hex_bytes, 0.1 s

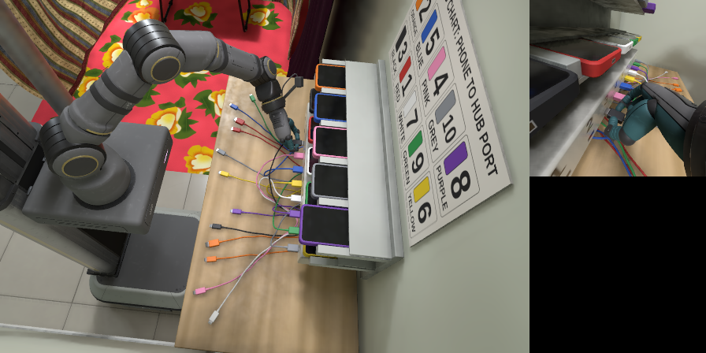R 123 761 499, 58 81 -9, -13 -2 -99, 6, tips 15 26 91, 15 51 92, 5 37 53. Base. Camera 832, 4 89 46, 100 -4 0

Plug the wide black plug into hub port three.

8037FA7FF800800800FFF800800800800800800800800800800800800
